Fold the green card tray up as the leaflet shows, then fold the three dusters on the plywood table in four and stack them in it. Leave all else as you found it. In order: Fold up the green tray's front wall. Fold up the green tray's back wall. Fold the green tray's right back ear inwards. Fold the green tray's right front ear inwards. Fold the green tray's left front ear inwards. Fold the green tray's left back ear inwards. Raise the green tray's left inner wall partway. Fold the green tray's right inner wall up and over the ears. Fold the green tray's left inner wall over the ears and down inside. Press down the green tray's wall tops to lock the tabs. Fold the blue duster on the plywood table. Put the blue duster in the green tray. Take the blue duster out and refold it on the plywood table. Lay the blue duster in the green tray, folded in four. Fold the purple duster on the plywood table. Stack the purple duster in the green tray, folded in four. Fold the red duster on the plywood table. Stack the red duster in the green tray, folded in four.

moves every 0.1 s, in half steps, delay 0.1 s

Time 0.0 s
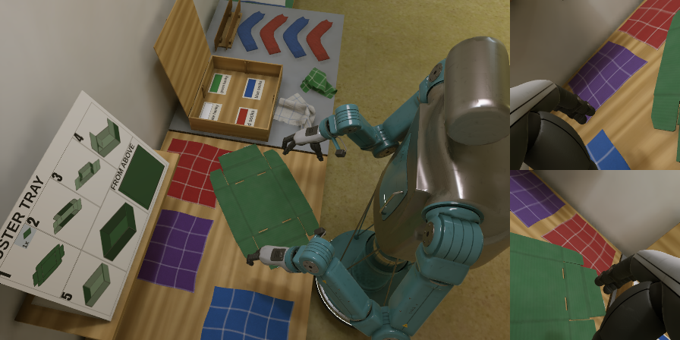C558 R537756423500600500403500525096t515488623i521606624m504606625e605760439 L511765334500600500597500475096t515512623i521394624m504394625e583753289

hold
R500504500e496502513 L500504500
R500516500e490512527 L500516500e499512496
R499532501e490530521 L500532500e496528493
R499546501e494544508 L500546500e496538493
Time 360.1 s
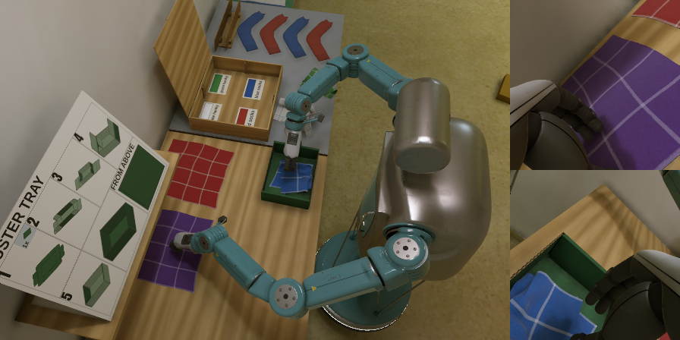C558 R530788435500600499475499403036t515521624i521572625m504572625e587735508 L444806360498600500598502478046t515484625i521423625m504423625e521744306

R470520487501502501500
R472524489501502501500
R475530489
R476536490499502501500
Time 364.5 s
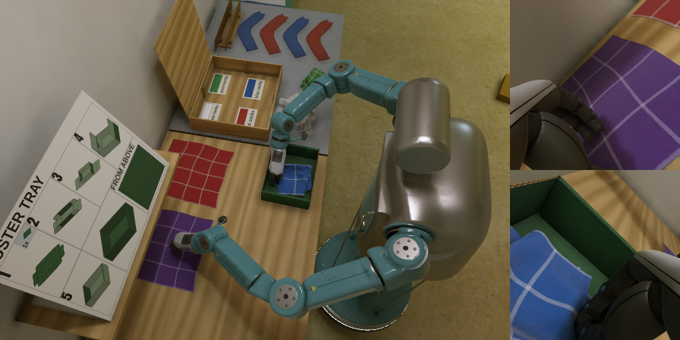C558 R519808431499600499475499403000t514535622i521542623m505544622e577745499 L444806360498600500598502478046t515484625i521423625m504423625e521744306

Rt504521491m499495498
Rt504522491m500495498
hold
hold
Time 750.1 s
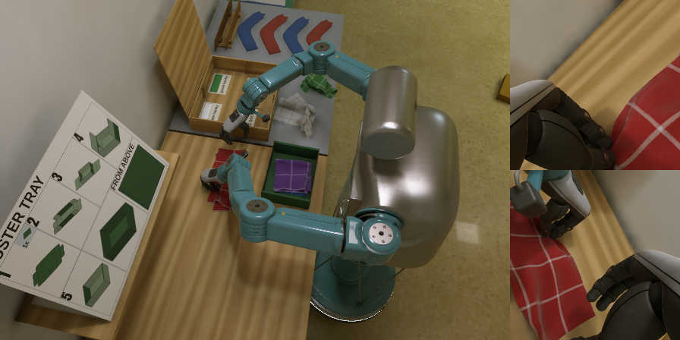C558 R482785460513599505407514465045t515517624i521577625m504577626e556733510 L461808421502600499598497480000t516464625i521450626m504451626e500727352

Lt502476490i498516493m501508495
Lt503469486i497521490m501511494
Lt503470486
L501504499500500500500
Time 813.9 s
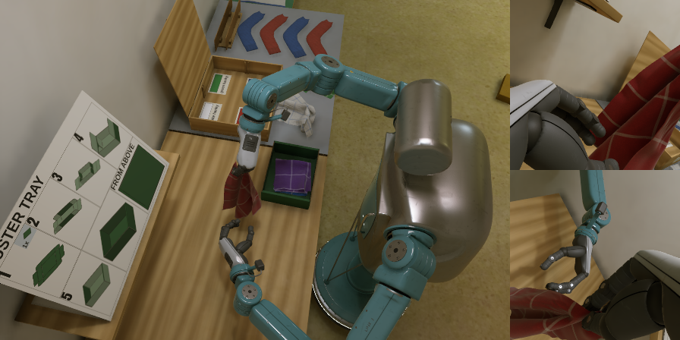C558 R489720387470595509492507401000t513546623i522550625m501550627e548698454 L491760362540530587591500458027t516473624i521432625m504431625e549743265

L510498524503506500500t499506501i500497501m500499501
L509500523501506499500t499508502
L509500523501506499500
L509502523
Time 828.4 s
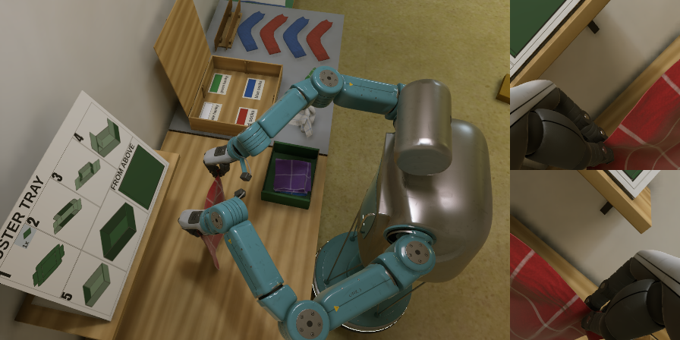C558 R472743396500600500403500525000t513546623i522550626m501549627e547700443 L460743350500600500597500475000t516459625i521451625m507454624e525713287

hold
hold
hold
hold
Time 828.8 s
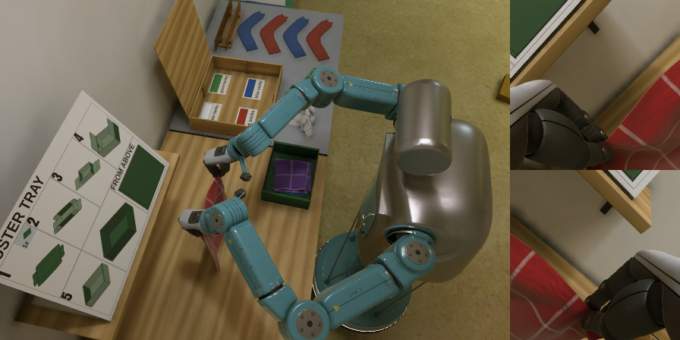C558 R472743396500600500403500525000t513546623i522550626m501549627e547700443 L460743350500600500597500475000t516459625i521451625m507454624e525713287

hold
hold
hold
hold
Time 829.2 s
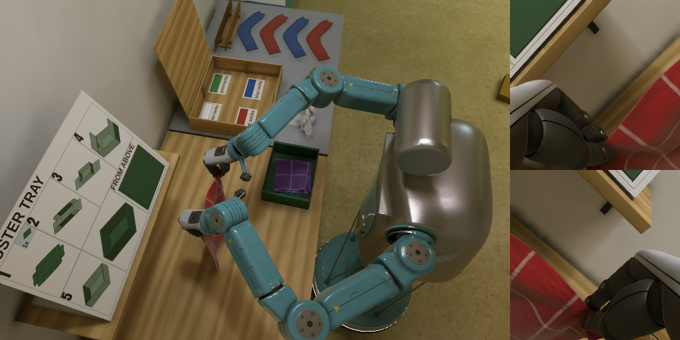C558 R472743396500600500403500525000t513546623i522550626m501549627e547700443 L460743350500600500597500475000t516459625i521451625m507454624e525713287

hold
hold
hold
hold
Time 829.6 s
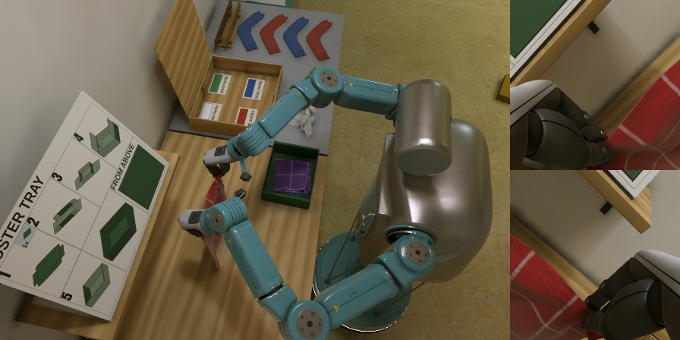C558 R472743396500600500403500525000t513546623i522550626m501549627e547700443 L460743350500600500597500475000t516459625i521451625m507454624e525713287

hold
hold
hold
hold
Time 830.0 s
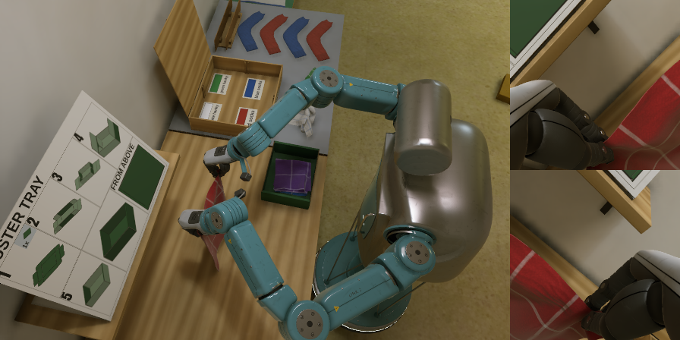C558 R472743396500600500403500525000t513546623i522550626m501549627e547700443 L460743350500600500597500475000t516459625i521451625m507454624e525713287

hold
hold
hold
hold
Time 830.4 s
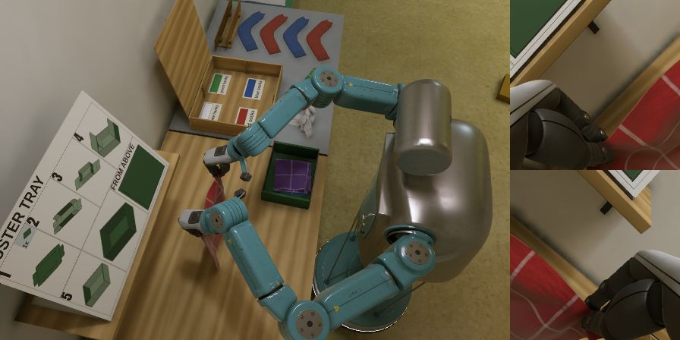C558 R472743396500600500403500525000t513546623i522550626m501549627e547700443 L460743350500600500597500475000t516459625i521451625m507454624e525713287

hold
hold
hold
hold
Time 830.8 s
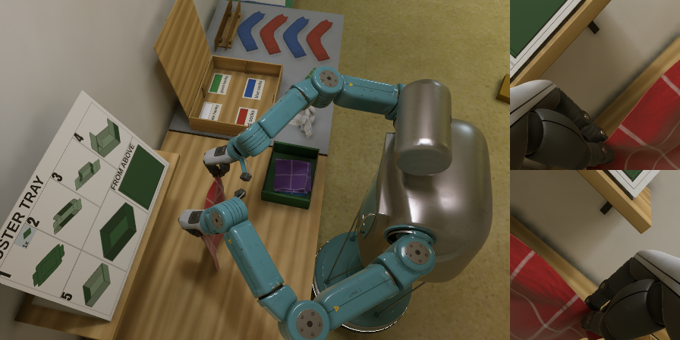C558 R472743396500600500403500525000t513546623i522550626m501549627e547700443 L460743350500600500597500475000t516459625i521451625m507454624e525713287

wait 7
R492504506503500508500 L486504506501500510500
R483508511506500520500e499516521 L473508513504500521500
R482514513506500525500e493528524 L470516513506500525500
R483518511506500525500e496532527 L475518511507500527500
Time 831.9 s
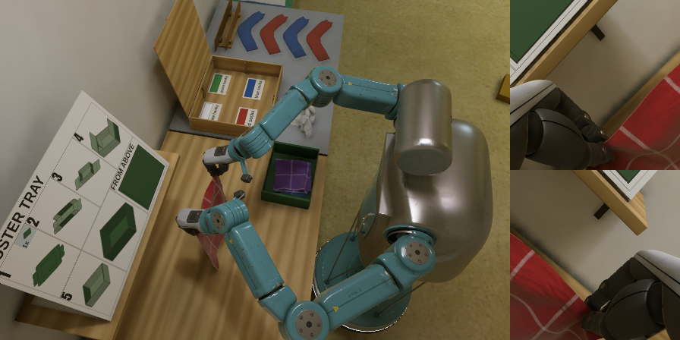C558 R469744397491600503404490525000t513546623i522550626m501549627e547701445 L456744352491600502596509475000t516460625i521451625m507454624e525714286

R487526510506500523500 L479524510506500523500
R492530509504500518500 L483528511506500517500
R499530507503500511500 L490530507503500511500
R506528503500500506500 L499528504501500507500
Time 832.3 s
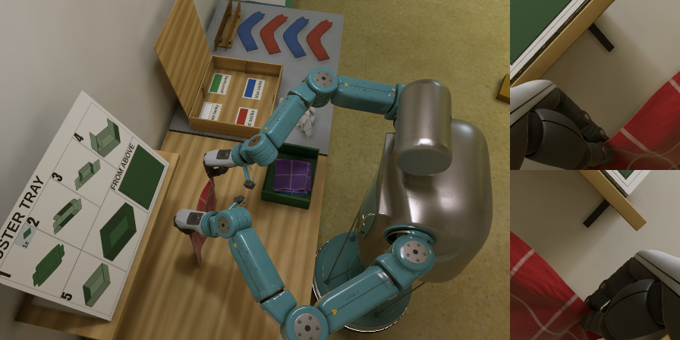C558 R466749400476597506406475524000t513546623i522550626m501549627e546707449 L451749355477597506594524476000t516460625i521451625m507454624e526719285

R514526500 L513524499
R524522499 L524522496
R533520496500500497500 L534518494500500497500
R535518493500500494500 L538518493
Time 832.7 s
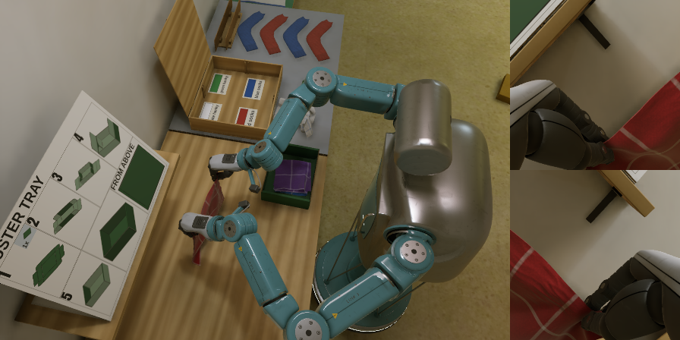C558 R470754399474596506407474524000t513546623i522550626m501549627e546709452 L455754354475596507593526476000t516460625i521451625m507454624e527722283

R533520493 L537518491499500496500
R530520493499502496500 L534518491
R527522496e500502503 L531520491499500496500
R525522494500500497500 L530522493
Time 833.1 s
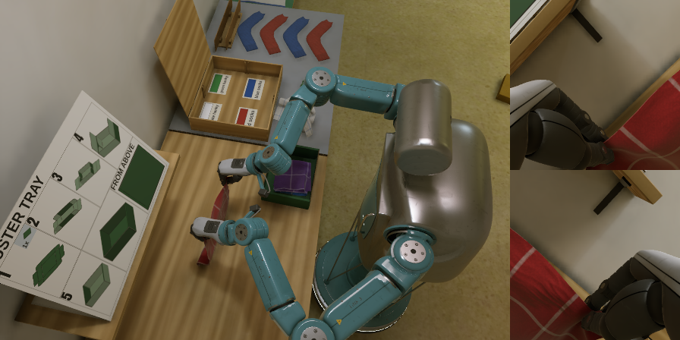C558 R477759398478597506406477525000t513546623i522550626m501549627e546711454 L462758352477597506594524476000t516460626i521451625m507454624e530723279

R527522493500500497500 L530522493500500497500
R527522493499500496500 L530520493499500496500
R527522493499500496500 L528520494499500496500
R525524494499500496500 L528522494
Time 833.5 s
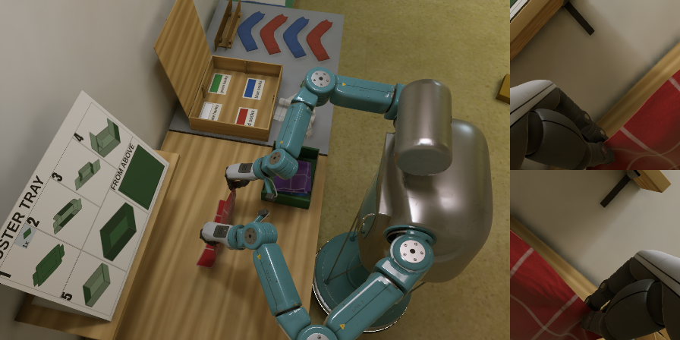C558 R483763396479598505405479525000t513546623i522550626m501549627e546712455 L469763351479598505595521475000t516460626i521451625m507454624e532725276

R525522494499500496500 L528522491500500497500e513500487
R527522493 L528522491499500496500e511498489
R527522493500500497500 L530520493499500496500
R525522494500500494500 L530524493499500496500
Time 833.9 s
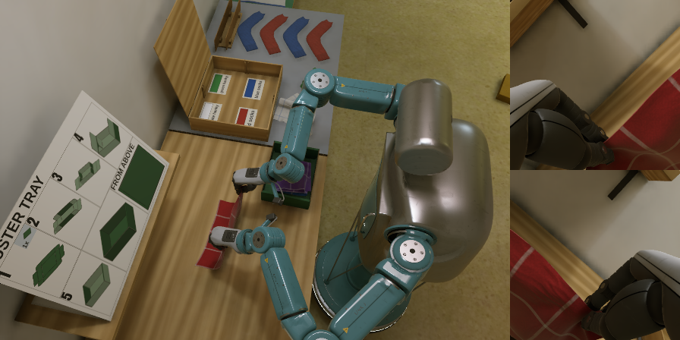C558 R488768395481598505405481525000t513546623i522550626m501549627e546714455 L474766349481598505595520475000t516460626i521451625m507454624e535725273

R527522493 L527522493499500496500
R527520493499500496500 L528522494500500494500
R527522493499500496500 L528522494499500493500
R527522493497500494500e499506499 L527522493
